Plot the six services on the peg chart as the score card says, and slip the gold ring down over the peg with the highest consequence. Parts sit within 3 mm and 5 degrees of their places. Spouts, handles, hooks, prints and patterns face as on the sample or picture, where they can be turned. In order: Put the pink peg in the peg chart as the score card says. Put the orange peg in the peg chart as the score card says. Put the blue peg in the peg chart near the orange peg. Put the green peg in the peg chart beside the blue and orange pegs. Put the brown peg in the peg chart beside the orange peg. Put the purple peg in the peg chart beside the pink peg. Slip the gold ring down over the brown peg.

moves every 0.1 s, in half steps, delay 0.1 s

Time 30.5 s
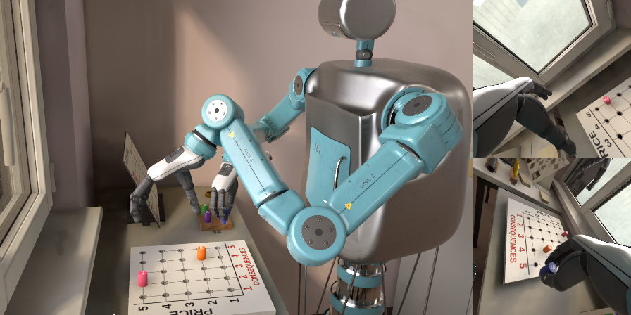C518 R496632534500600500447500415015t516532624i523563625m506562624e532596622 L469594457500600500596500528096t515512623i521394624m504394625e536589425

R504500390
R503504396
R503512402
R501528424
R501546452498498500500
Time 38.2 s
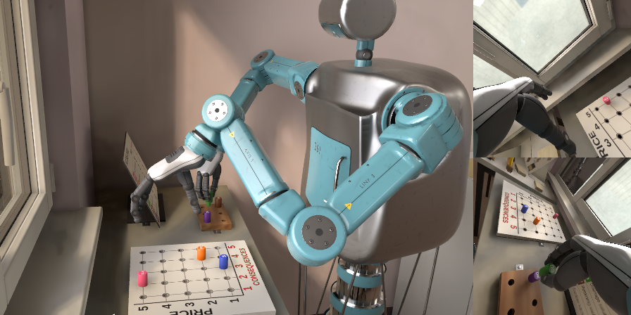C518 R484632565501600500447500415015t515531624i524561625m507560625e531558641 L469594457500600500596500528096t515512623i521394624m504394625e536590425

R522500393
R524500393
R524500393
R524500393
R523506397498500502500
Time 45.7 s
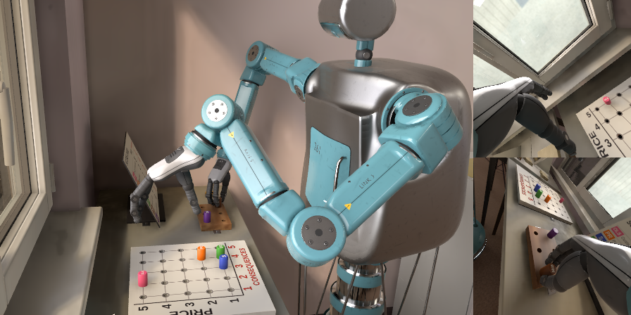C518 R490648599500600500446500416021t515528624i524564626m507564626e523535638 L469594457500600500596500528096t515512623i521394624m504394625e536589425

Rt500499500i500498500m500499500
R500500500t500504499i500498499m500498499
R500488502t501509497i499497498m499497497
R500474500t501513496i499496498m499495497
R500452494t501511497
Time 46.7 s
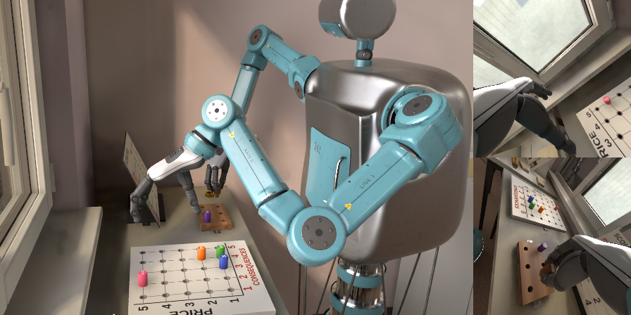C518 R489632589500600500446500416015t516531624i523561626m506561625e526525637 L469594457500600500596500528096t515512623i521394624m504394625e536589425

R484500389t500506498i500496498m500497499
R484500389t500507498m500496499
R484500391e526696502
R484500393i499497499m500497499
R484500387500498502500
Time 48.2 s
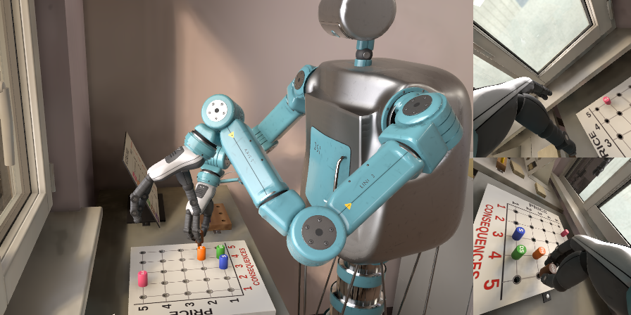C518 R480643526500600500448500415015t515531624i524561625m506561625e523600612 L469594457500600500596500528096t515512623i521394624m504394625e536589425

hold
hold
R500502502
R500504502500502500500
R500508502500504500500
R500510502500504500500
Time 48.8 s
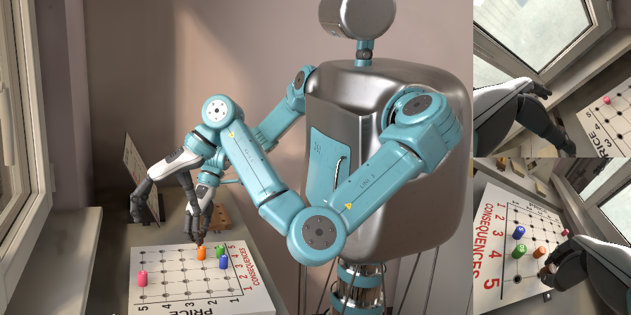C518 R480644527500600500447500415015t515531624i523561625m506561625e524600612 L469594457500600500596500528096t515512623i521394624m504394625e536589425

R500510500500504500500
R500510500
R500512500
R500512500
R500512500
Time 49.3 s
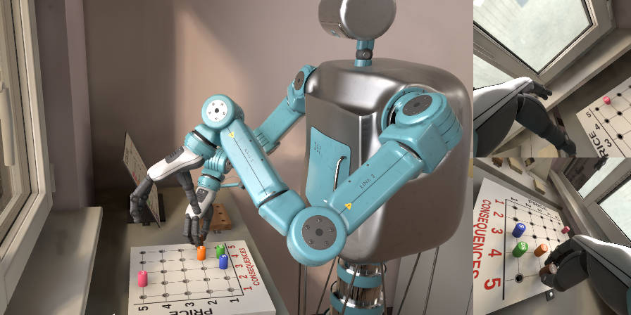C518 R480647527500600500445500416015t515531624i523561625m506561625e525601612 L469594457500600500596500528096t515512623i521394624m504394625e536589425

R500510500
R500508500
hold
hold
Rt500508498i499496499m500496499
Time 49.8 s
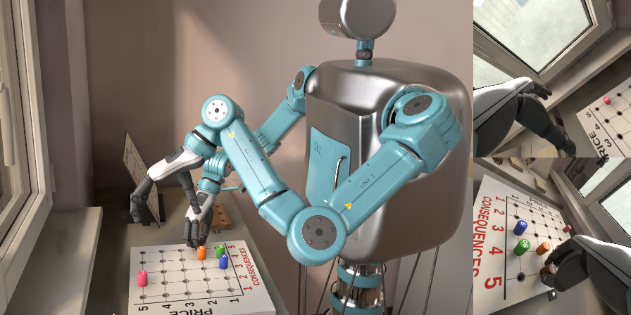C518 R480649527500600500445500416015t515531624i523561625m506561625e525601612 L469594457500600500596500528096t515512623i521394624m504394625e536589425

R500502500500502500500t500503499i500498499m500498499
Rt500499500i500501500m500501500
Rt500499500i500501500
Rt500499500i500502500m500502500
R500500500t500498500i500503500m500503500
R500488500t500496500i500505500m500505500
R500472502
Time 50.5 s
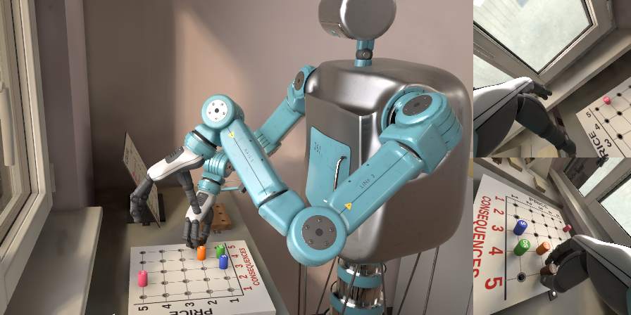C518 R480648527500600500445500417023t515527624i524565625m506565625e525601612 L469594457500600500596500528096t515512623i521394624m504394625e536589425

R500450506t500498500i500503500m500504500
R501436516i500502500
R503442546
R506462579
R507484601
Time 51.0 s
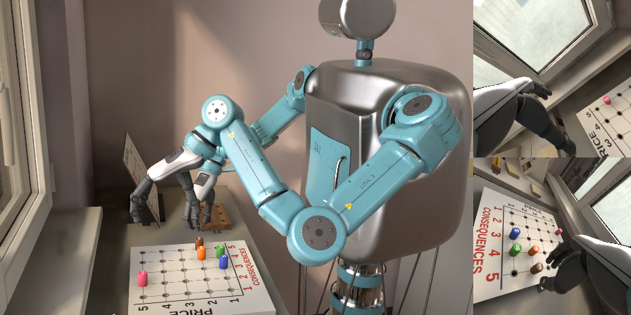C518 R480635536500600500445500417028t515525624i524568625m506569625e525592622 L469594457500600500596500528096t515512623i521394624m504394625e536589425

R508496609500498498500
R508500611
R506502609502498500500
R505516595502498500500
R505532577
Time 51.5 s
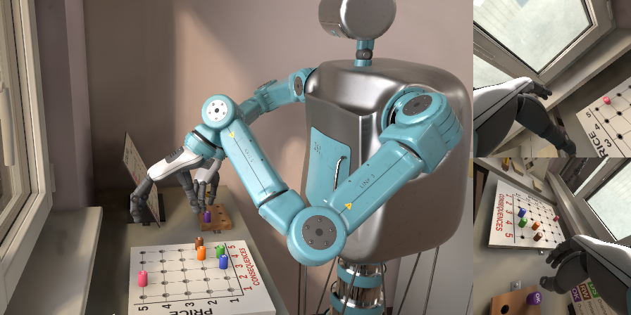C518 R482636564500600500446500416028t515525624i524569625m506569625e531560641 L469594457500600500596500528096t515512623i521394624m504394625e536589425

R503546546500498500500
R501552518
R500546504
R500532500
R500518498
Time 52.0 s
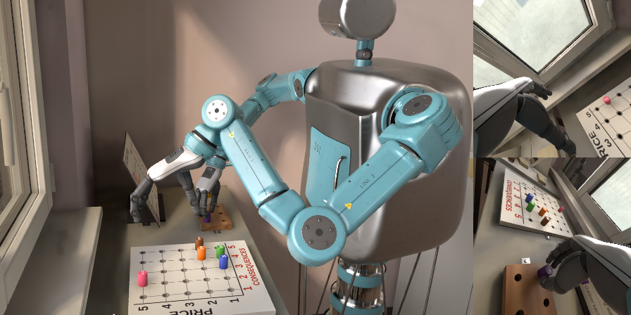C518 R483647570500600500447500415028t515525624i524569625m506569625e533563641 L469594457500600500596500528096t515512623i521394624m504394625e536589425

R500508500
R500502500
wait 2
R500502500t500504500i500496500m500495500
R500504500t500509500i500491500
Rt500504500i500496500m500495500
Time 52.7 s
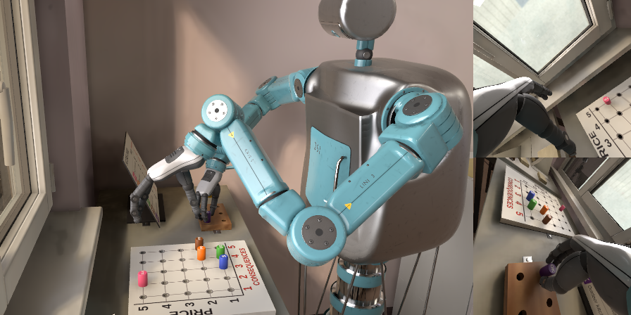C518 R483648570500600500447500415024t515527624i524566625m506566625e533565640 L469594457500600500596500528096t515512623i521394624m504394625e536589425

Rt500503500i500496500m500495500
Rt500498500i500501500m500495500
R500498500t501503499i500498499m500500499
R500488500t501508498i499497499m500499499
R500476500t501509498
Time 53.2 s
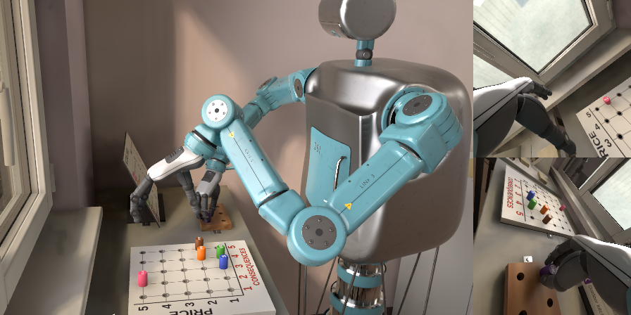C518 R483648570500600500447500415018t515530624i524562625m506563625e533564640 L469594457500600500596500528096t515512623i521394624m504394625e536589425

R498454496t500507499m500498499
R497438488i500496499m500497499
R492436467i500495499m500496499
R488446445
R481468422t501507498
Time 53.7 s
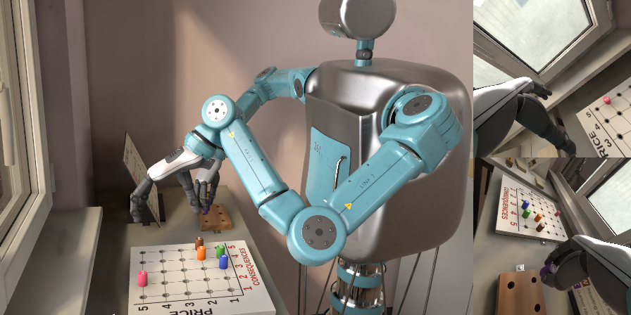C518 R482635566500600501447501415016t515531624i524562625m506563625e531560641 L469594457500600500596500528096t515512623i521394624m504394625e536589425

R477488406
R475498396
R475498396
R475498396
R475500398
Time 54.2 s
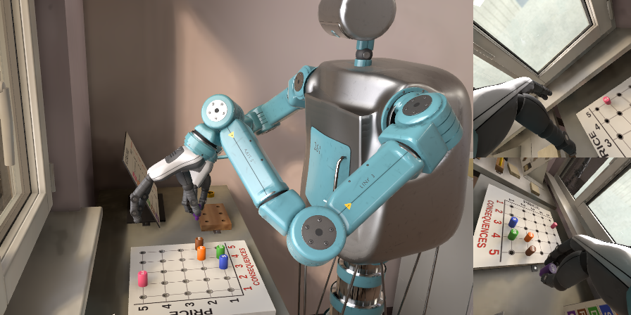C518 R475632540500600500447501415016t515532624i524562625m506563625e522591621 L469594457500600500596500528096t515512623i521394624m504394625e536589425

R477500398
R477500398t501508498i499495499m500496498
R475500396t501510498m500495498
R475500398t501511497i499494498
R477500398
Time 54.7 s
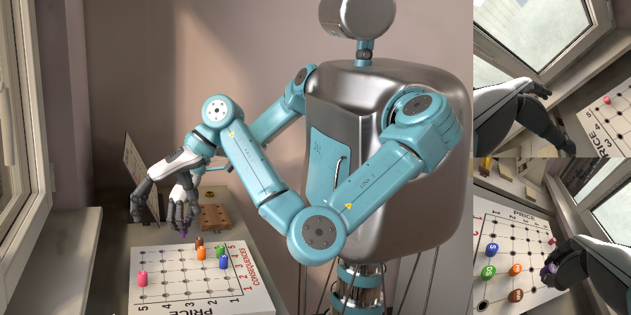C518 R469632513501600501447501415015t515532624i524561625m506562625e510601594 L469594457500600500596500528096t515512623i521394624m504394625e536589425

R477502400
R477508404
R480518412498498502500
R486536439
R492550467
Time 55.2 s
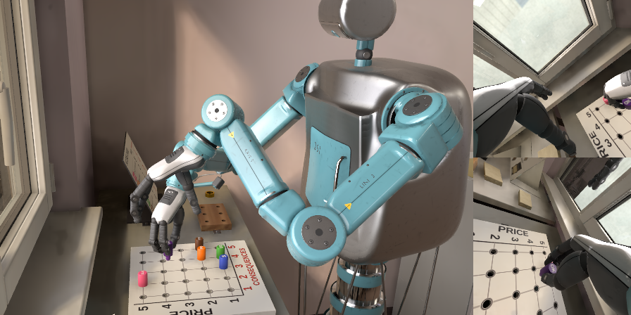C518 R463634488500600500448501415015t515532624i524561625m507562625e505601571 L469594457500600500596500528096t515512623i521394624m504394625e536589425

R497546488
R500532498t501509498i499495499
R500516500t501507498i499496499m500496499
hold
R500502500
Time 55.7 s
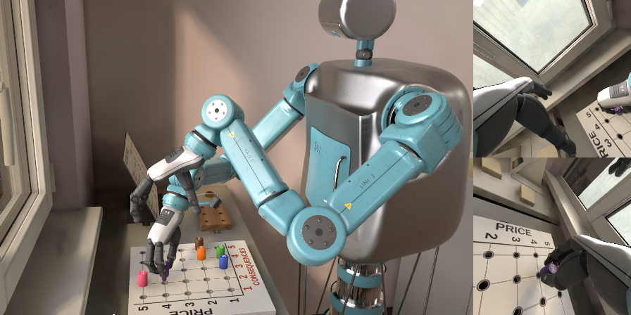C518 R462643485500600500448500415016t515532624i524561625m507563625e507603570 L469594457500600500596500528096t515512623i521394624m504394625e536589425

hold
hold
hold
R500502500500502500500
R500504502500504500500
R500508502500506500500
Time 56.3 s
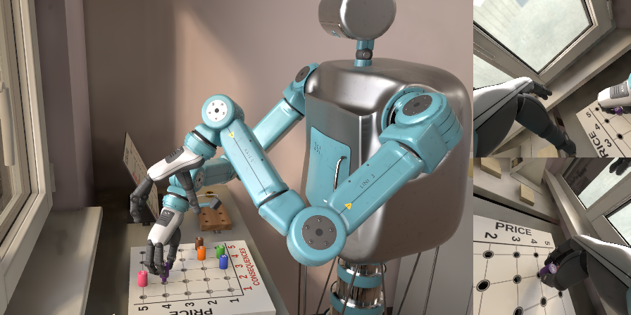C518 R463644485500600500446500416016t515531624i524561625m507562626e507603570 L469594457500600500596500528096t515512623i521394624m504394625e536589425

R500510500500506500500
R500510498500506500500
R500512500
R500512502
R500512502
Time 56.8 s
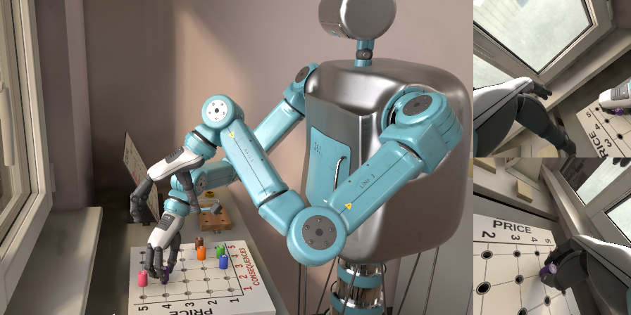C518 R463646485500600500443500418016t515531624i524561625m507562626e509604569 L469594457500600500596500528096t515512623i521394624m504394625e536589425

R500512500
R500512500
R500508500
hold
Rt501509498
Rt502510497i499495499m499496498
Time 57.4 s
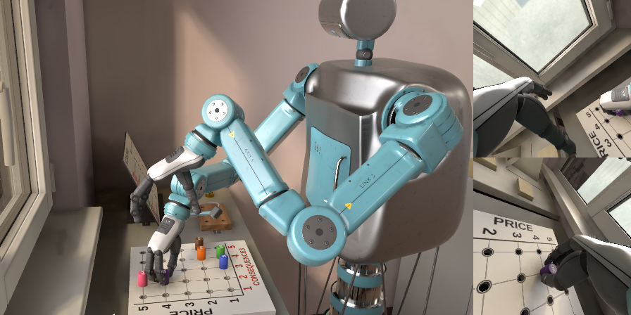C518 R462648485500600500443500418015t515531624i524561625m507562625e509605569 L469594457500600500596500528096t515512623i521394624m504394625e536589425

Rt502511497m499495498
R500500500
Ri499494498
hold
hold
R500502500t501507498i499497499m500497499
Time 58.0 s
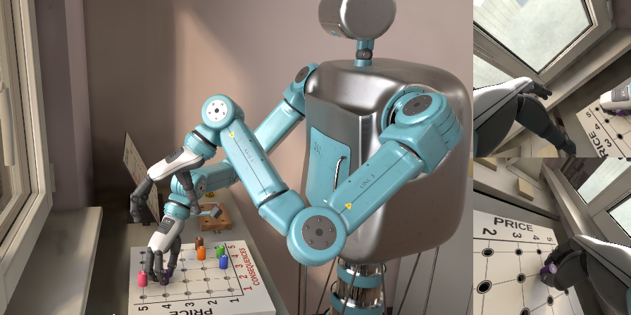C518 R463648485500600500443500418015t515532624i524561625m506562625e509605569 L469594457500600500596500528096t515512623i521394624m504394625e536589425

R500504502500502500500t500501500i500499500m500499500
Rt500499500i500501500m500501500
Rt500499500i500502500m500502500
Rt500498500i500502500m500503500
R500500500t500498500i500503500m500503500
R500488500t500495500i500506500m500505500
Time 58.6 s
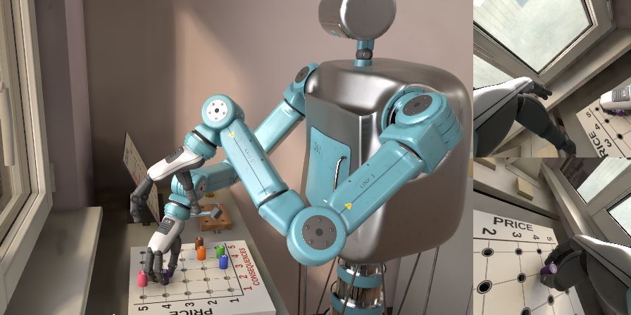C518 R463649485500600500442500418020t515529624i524564625m506565625e509605569 L469594457500600500596500528096t515512623i521394624m504394625e536589425

R500472500t500496500
R501450508
R503438520t500498500
R506448551500504500500t500493500i500506500m500506500
R510468581500508500500i500506500
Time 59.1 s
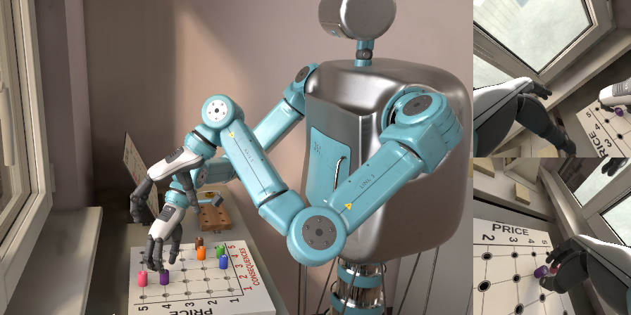C518 R463638488500600500442499418030t515524624i524569625m506569625e508604575 L469594457500600500596500528096t515512623i521394624m504394625e536589425

R513488601500512498500
R512498607500516498500m500502500
R514502609500516498500
R514502609502516500500
R512502609502518500500
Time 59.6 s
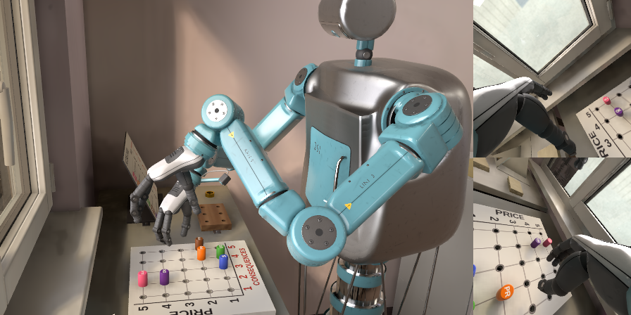C518 R466635516500600499432500426042t515519624i524575625m506575625e516603599 L469594457500600500596500528096t515512623i521394624m504394625e536589425

R512502609500518500500
R514502609500516498500
R514502609502516498500
R512502609502518500500
R512502609500518500500
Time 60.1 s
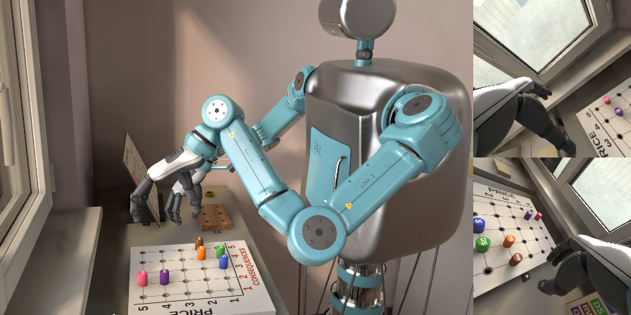C518 R470636545500600500421500438042t515518624i524575625m506575625e529593624 L469594457500600500596500528096t515512623i521394624m504394625e536589425

R514502609500518500500
R514500607500518500500
R512500591502514498500e524402556
R509502573502512498500e507400543
R508502563500510500500e510422527
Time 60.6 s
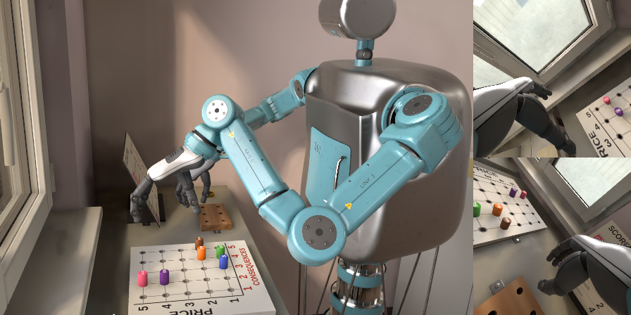C518 R473636572500600500413500451042t515518624i524575625m506575625e538568641 L469594457500600500596500528096t515512623i521394624m504394625e536589425

R509502567500510500500e547470519
R512504583500512498500e579510512
R513504599502516498500
R512500607502518500500e592522499
R512500611502518500500e591534488
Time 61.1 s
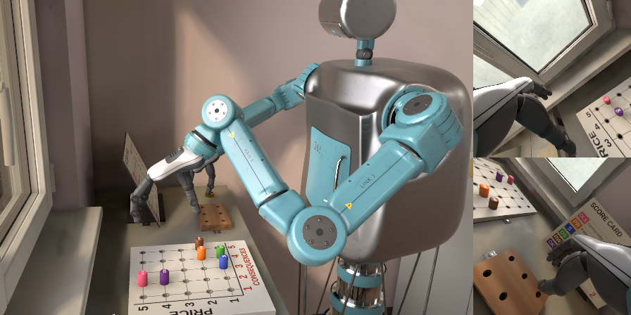C518 R476636593501600499408500461042t515518624i524575625m506575625e556567643 L469594457500600500596500528096t515512623i521394624m504394625e536589425

R514502611502518500500e586542480
R514502609502516500500e570544475
R514502609502516500500e554532478
R513508603502516500500e536530478
R510526585502512500500e519526483
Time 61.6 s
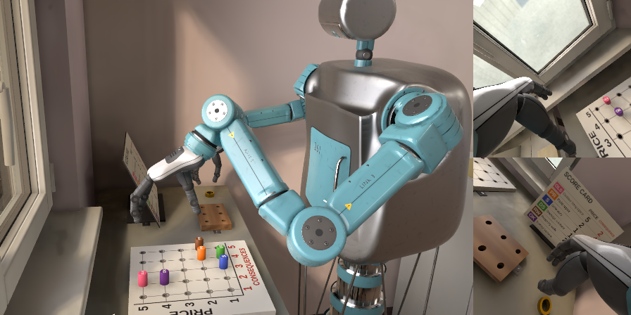C518 R480637623500600500403500476042t515518624i524575625m506575625e573576638 L469594457500600500596500528096t515512623i521394624m504394625e536589425

R508544561500508500500e505522488
R504552532
R501550512
R500542502
R500528500
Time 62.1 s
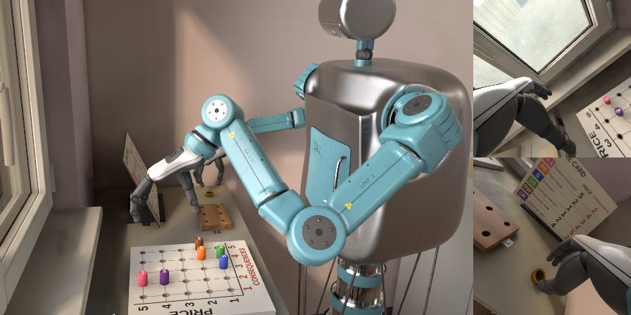C518 R481648634500600500402500481042t515518624i524575625m506575625e573581636 L469594457500600500596500528096t515512623i521394624m504394625e536589425

R500514500
hold
hold
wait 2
R500506500
R502512500
